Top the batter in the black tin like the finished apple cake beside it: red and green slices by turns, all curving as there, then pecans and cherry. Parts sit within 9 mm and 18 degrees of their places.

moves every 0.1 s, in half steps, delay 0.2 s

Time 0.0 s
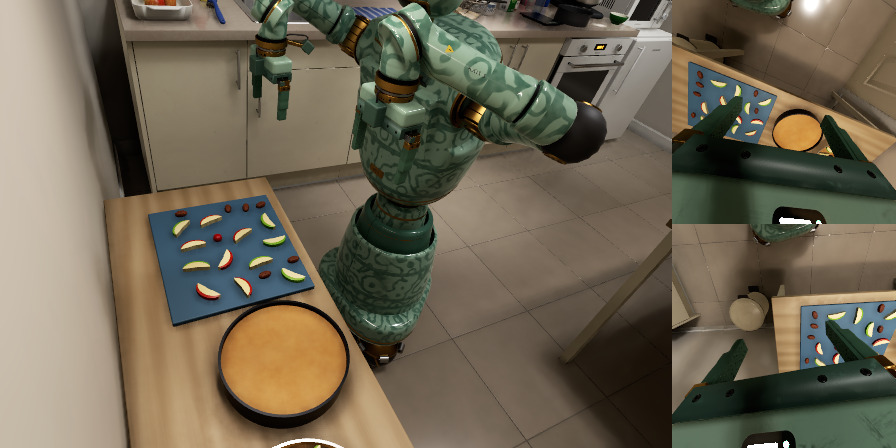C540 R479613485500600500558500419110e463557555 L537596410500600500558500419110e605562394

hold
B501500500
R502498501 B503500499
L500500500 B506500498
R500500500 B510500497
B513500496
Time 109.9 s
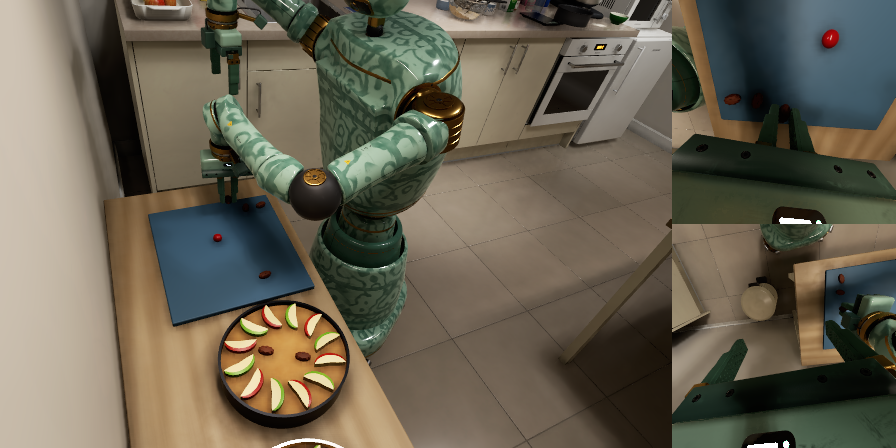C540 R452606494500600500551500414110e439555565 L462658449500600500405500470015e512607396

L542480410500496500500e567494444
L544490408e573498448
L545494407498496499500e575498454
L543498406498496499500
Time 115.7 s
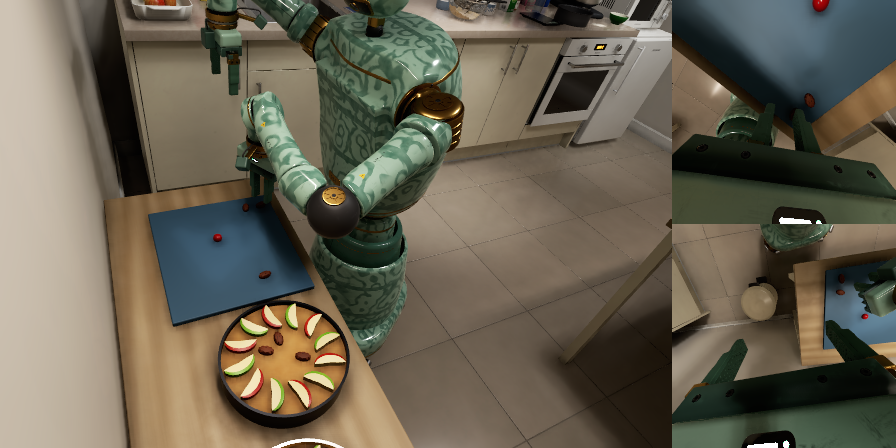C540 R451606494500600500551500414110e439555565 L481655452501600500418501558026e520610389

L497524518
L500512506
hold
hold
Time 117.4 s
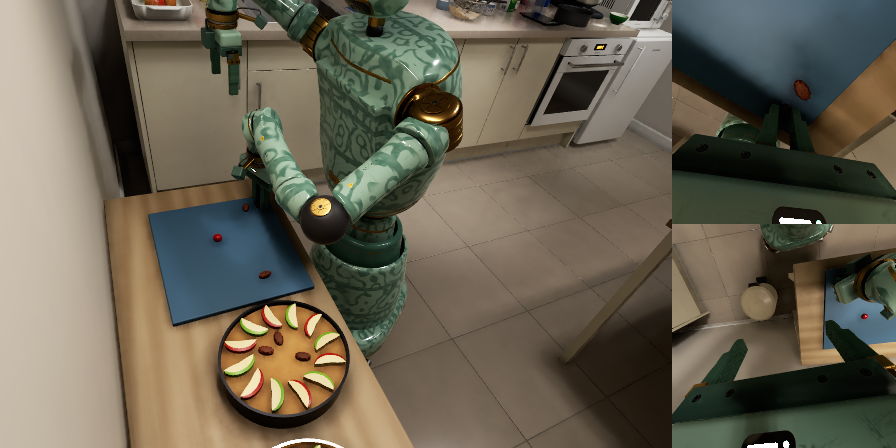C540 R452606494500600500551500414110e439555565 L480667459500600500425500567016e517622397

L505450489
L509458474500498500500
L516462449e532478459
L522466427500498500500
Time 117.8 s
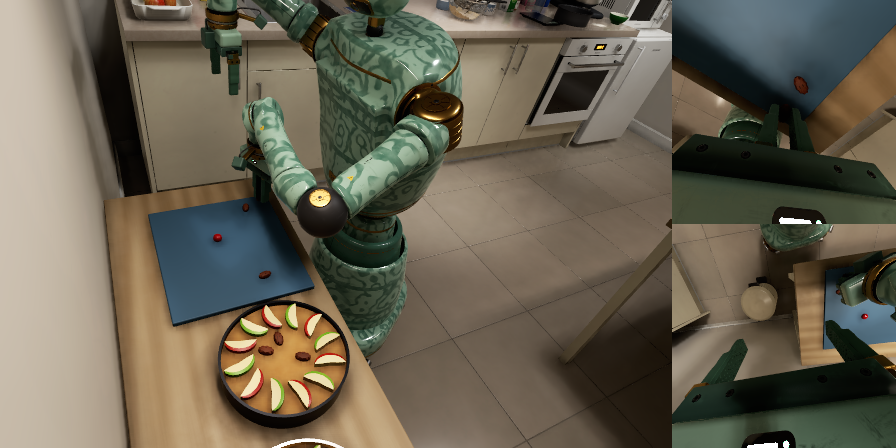C540 R452606494500600500551500414110e439555565 L480660458500600500425500567015e516616395

L528476412500496500500
L531482405500496500500
L532488401500496500500
L532494399e589500456
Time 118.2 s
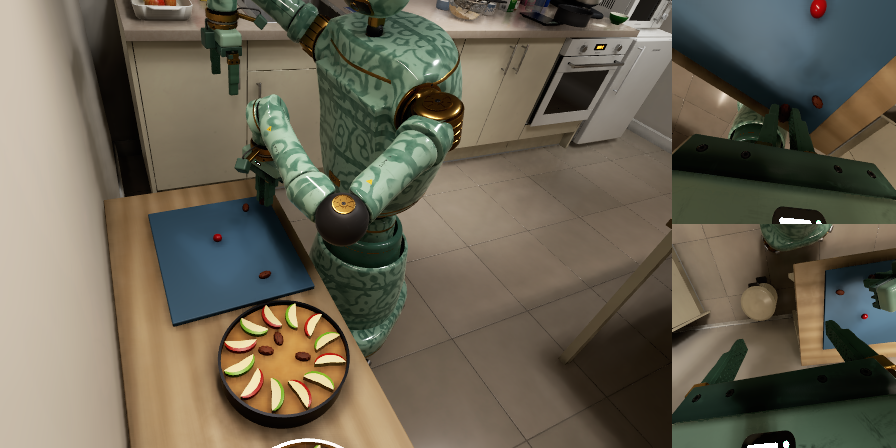C540 R452606494500600500551500414110e439555565 L484653443499600500424500565015e526611385

L532498401501498498500e588504466
L532500401499496498500e587500472
L532500399498496499500
L532500399498496499500
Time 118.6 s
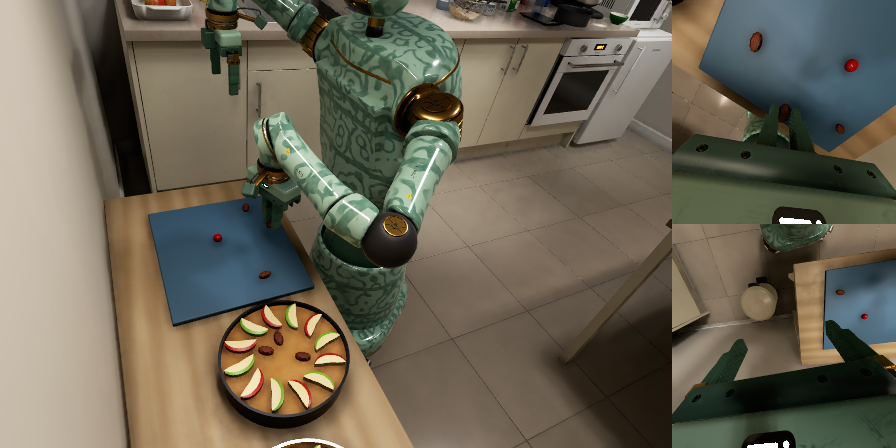C540 R452606494500600500551500414110e439555565 L491652422499600501422499563015e545610375

L532500399
L532500401500496500500
L532498401500496500500
L532498401498496499500
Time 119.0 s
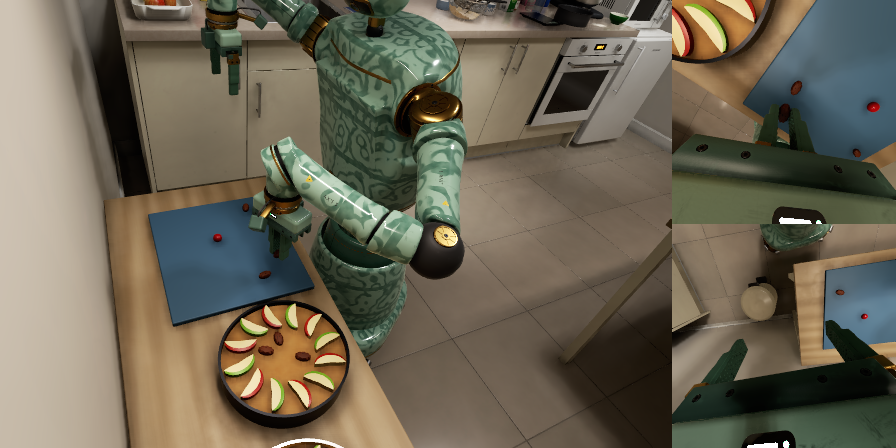C540 R452606494500600500551500414110e439555565 L497652399500600500421500561015e563609371

L532502399
L532504401498496499500
L529508410
L526512422500498500500
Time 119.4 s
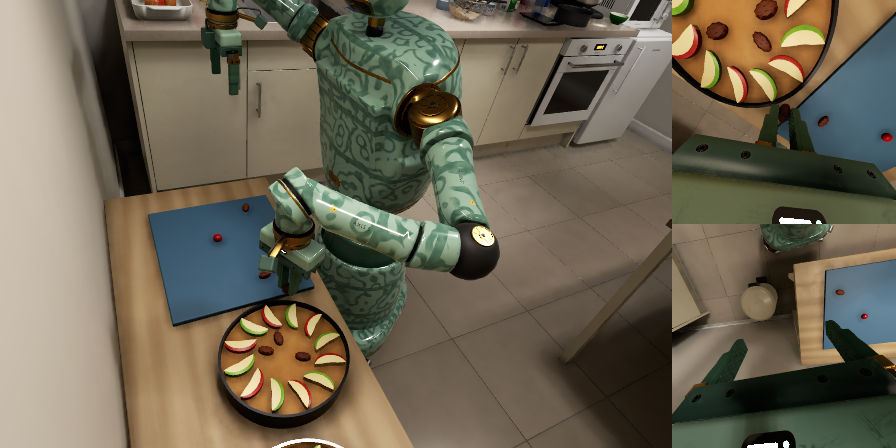C540 R452606494500600500551500414110e439555565 L504652377500600500419500559015e576606370

L519516441500498500500
L512516464498498501500
L505514483498498501500
L501508496
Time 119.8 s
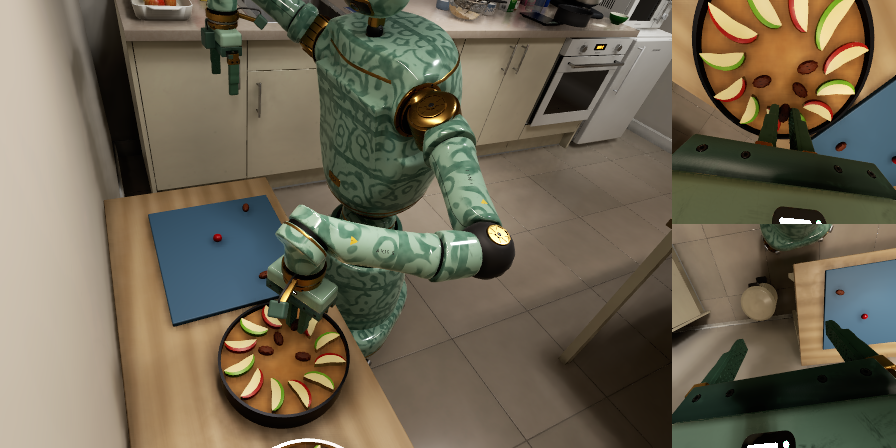C540 R452606494500600500551500414110e439555565 L509655360500600501418500557015e581606371

L500504500
hold
hold
L501508502
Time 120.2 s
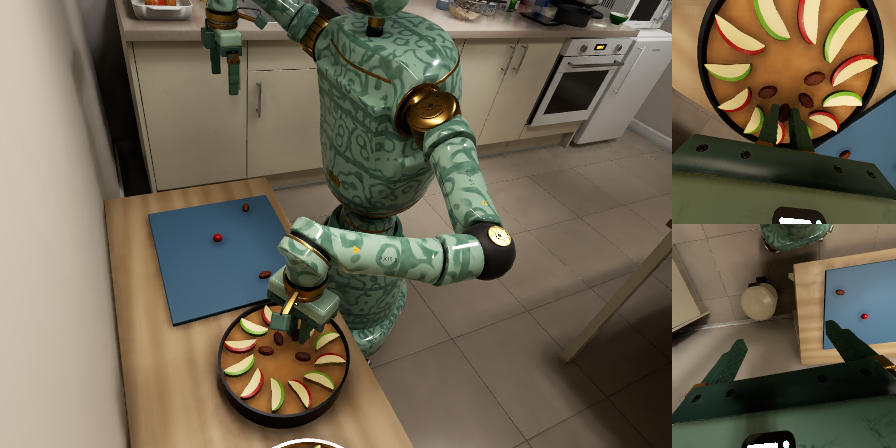C540 R452606494500600500551500414110e439555565 L510657358500600500418500557015e581607371

L499516502
L499516502
L499514502
L501510502
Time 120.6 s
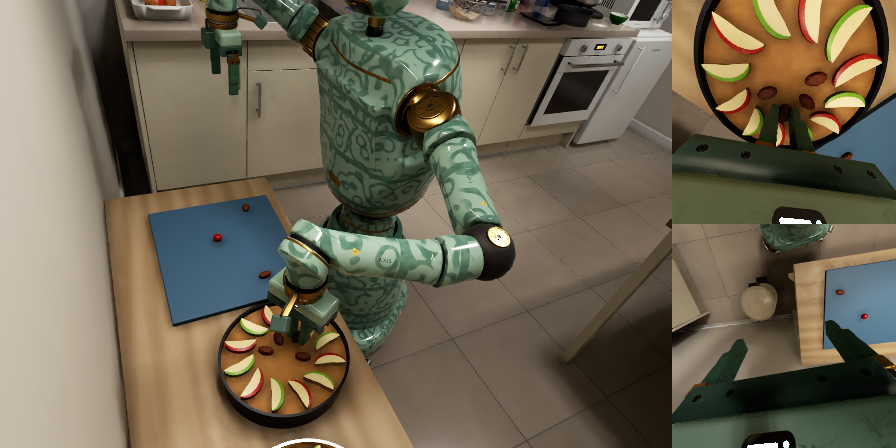C540 R452606494500600500551500414110e439555565 L510659358500600500418500557015e581607371

L502504501501500498505
hold
L500500500
hold
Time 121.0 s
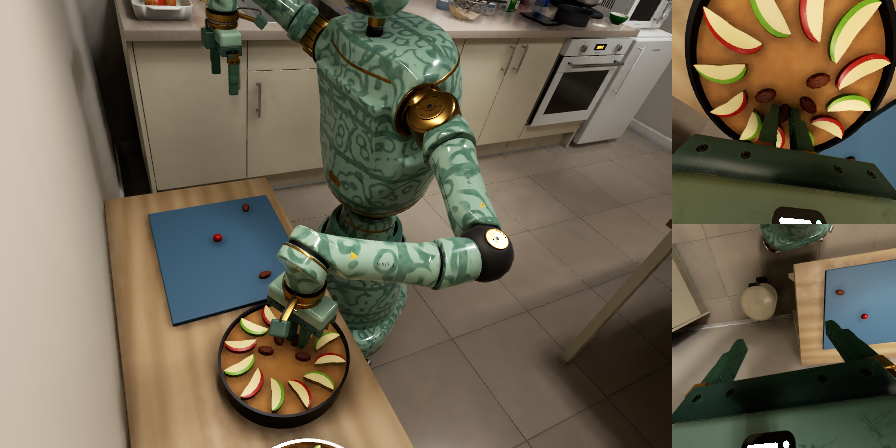C540 R452606494500600500551500414110e439555565 L510661358500600500418500557020e581608371

hold
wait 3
L500478500
L499460504
L494462513500504500500
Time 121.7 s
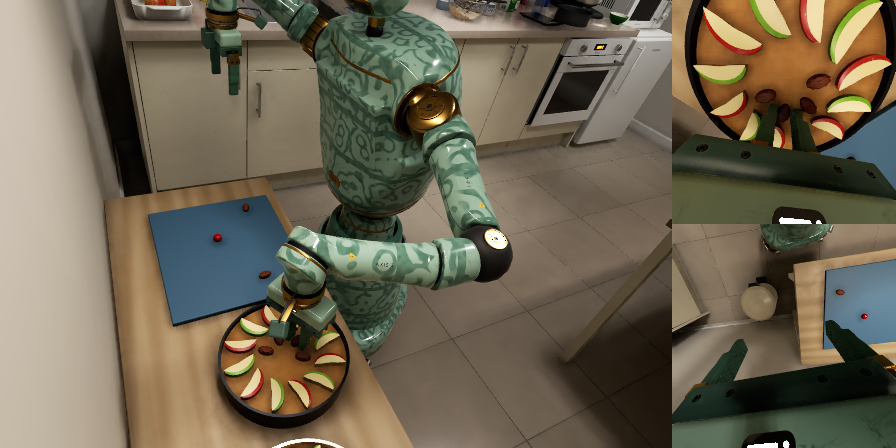C540 R452606494500600500551500414110e439555565 L510661358500600500418500557020e581608371

L489474526500508500506
L478484548500512500500
L469486568500518500500
L462488583500520500500
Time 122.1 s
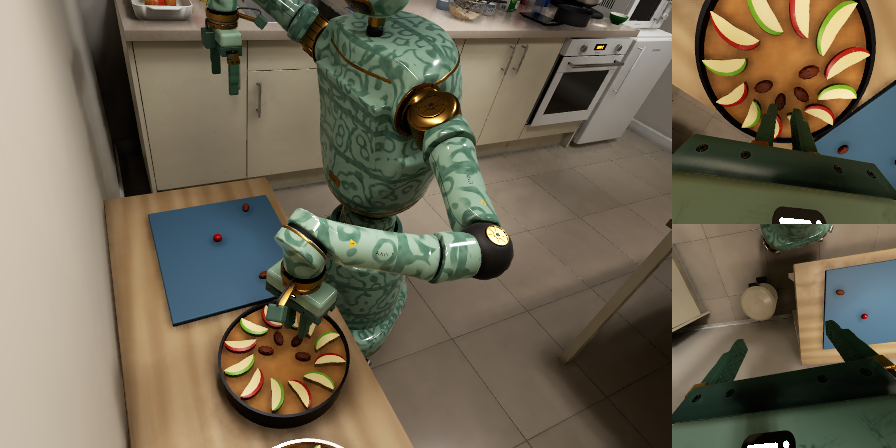C540 R452606494500600500551500414110e439555565 L508654361500600500419500559026e580606371

L458494590500520500500
L456502592500518500500
L458508592502518501500
L461516587502520501500
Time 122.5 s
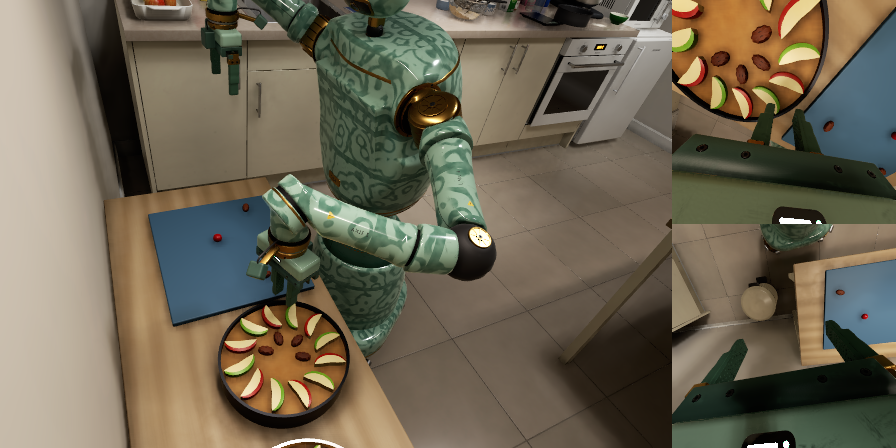C540 R452606494500600500551500414110e439555565 L501652378500600499428501570026e572608370

L467524576502518501500
L474530555500514500500
L484532535500510500500
L493524517502506501500
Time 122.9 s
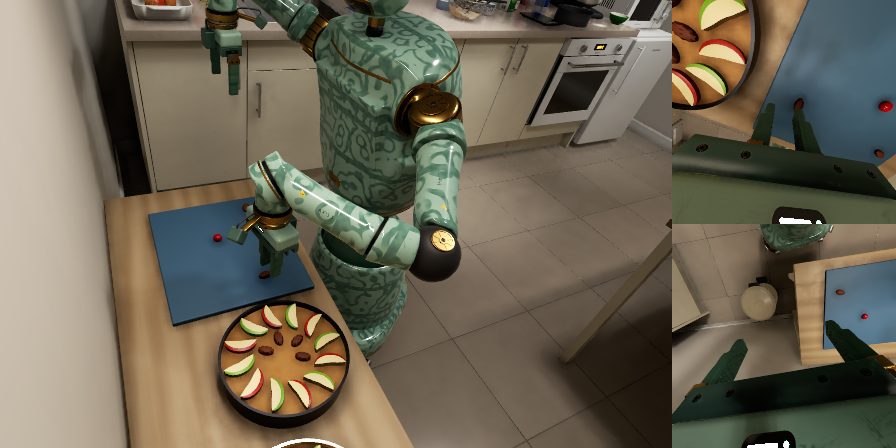C540 R452606494500600500551500414110e439555565 L492656396500600500439500579026e560612372

L498512506
hold
hold
hold
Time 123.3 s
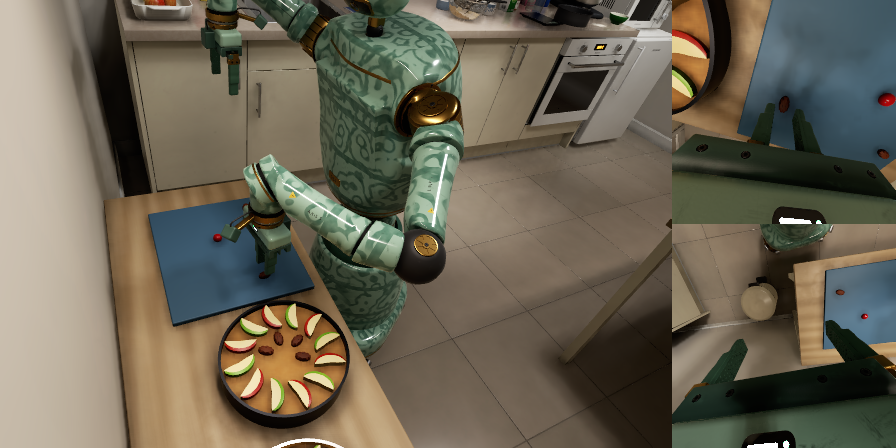C540 R452606494500600500551500414110e439555565 L490661401500600500443500582026e556616374

L500512500499496502500e503516505
L500526500498494501497
L500528500498496499500
L500522500500498500497
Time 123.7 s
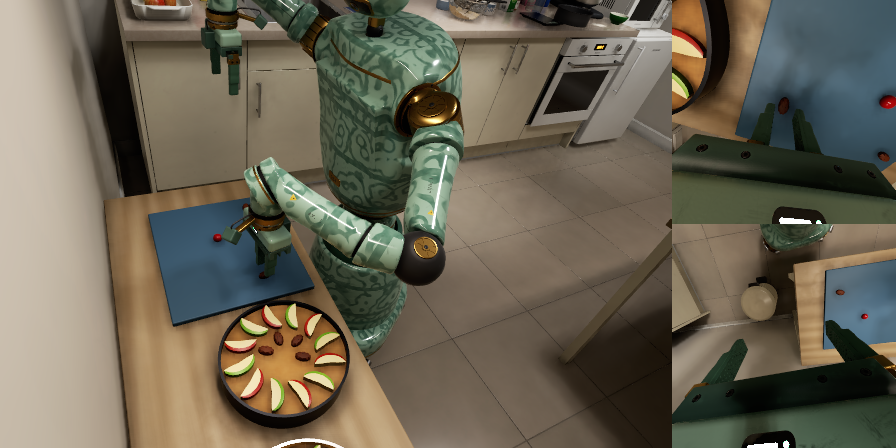C540 R452606494500600500551500414110e439555565 L490663401500600500441500581025e557618374

L502514501
L502506501500500500497
hold
L500498500500500500497
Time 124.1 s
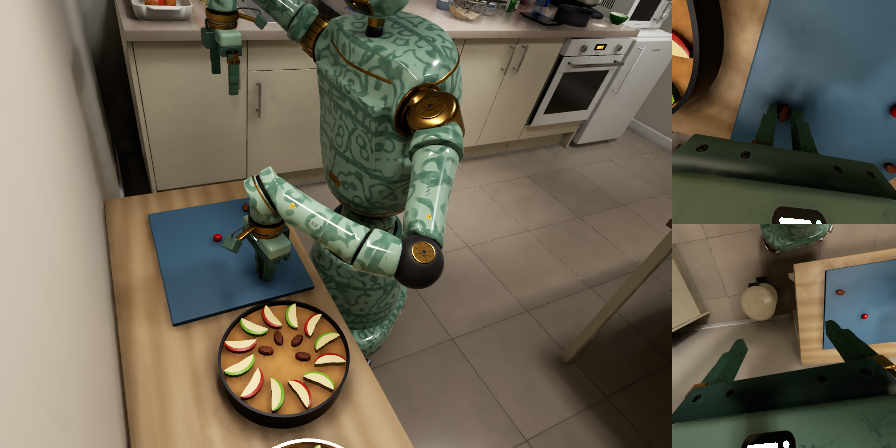C540 R452606494500600500551500414110e439555565 L490667401500600500440500580018e557621375

L500498500
hold
L502496501
L502476501
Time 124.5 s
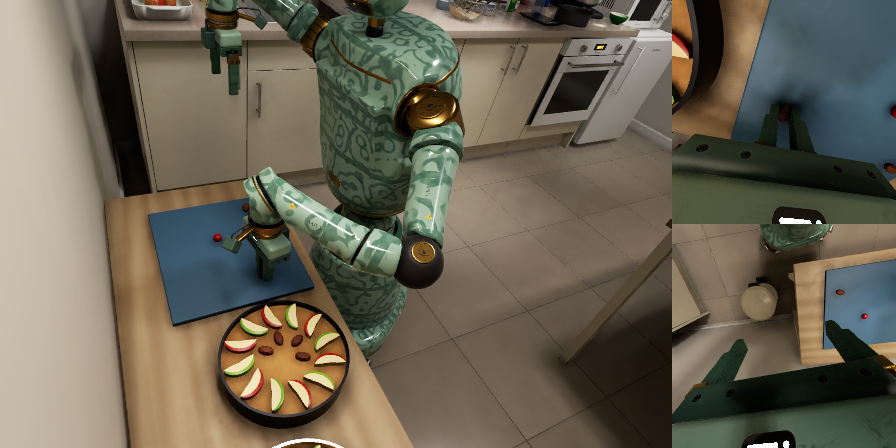C540 R452606494500600500551500414110e439555565 L490667401500600500440500580016e557621375

L501456498
L501452488500498500500
L506458472500494500500
L510462451500490500500
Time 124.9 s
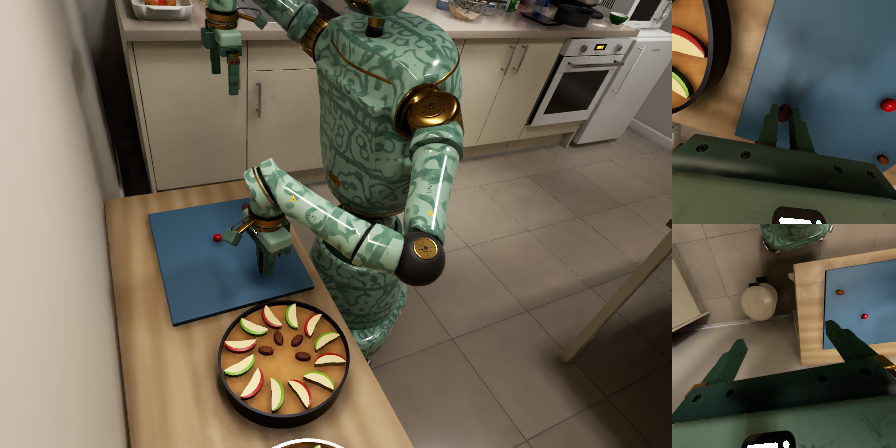C540 R452606494500600500551500414110e439555565 L490661400500600500440500580016e557618374

L515468430500486500500
L518474414500486500500
L519480403500486500500
L520488400498486499500
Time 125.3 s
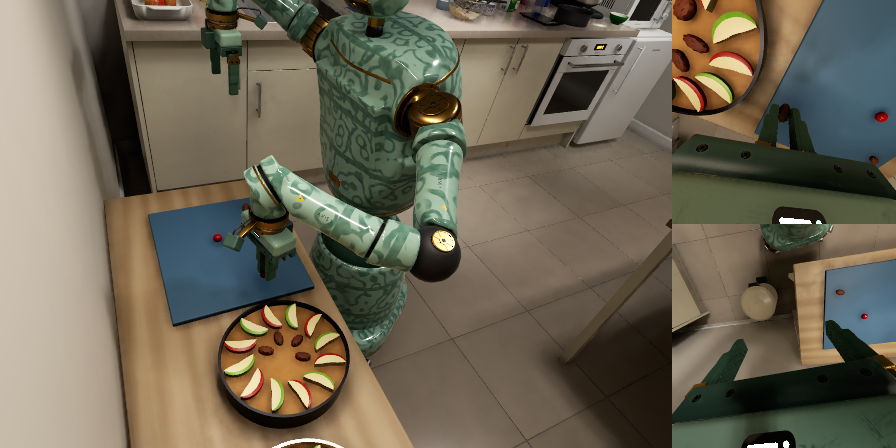C540 R452606494500600500551500414110e439555565 L492654388500600500434500575016e561612372

L522494400498484499500
L522500400500484500500
L519504402499486502500
L517510409498486501500
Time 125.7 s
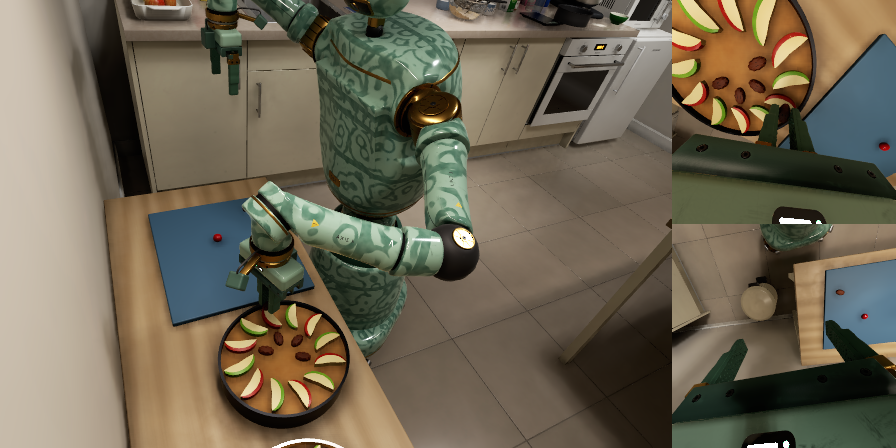C540 R452606494500600500551500414110e439555565 L496652366500600500426500567016e567609370

L516514419498486499500
L512516441498488499500
L508518463498492499500
L503514482
